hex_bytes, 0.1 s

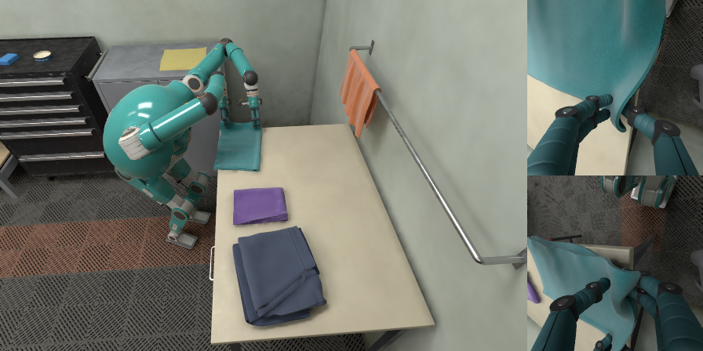R -196 968 1240, 14 88 -45, -7 47 88, 17, tips 0 -15 146, 12 19 147, -12 19 147. L -40 968 1241, 11 90 -42, -7 43 90, 10, tips 0 14 146, 12 -11 147, -12 -14 147. Base. Camera 1802, 0 74 67, 100 0 0

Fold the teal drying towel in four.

7FE7FE7F9800800800F478008168018007EA8008007EE8008068017F2800800800FFF8007ED800800816801800812801800800800
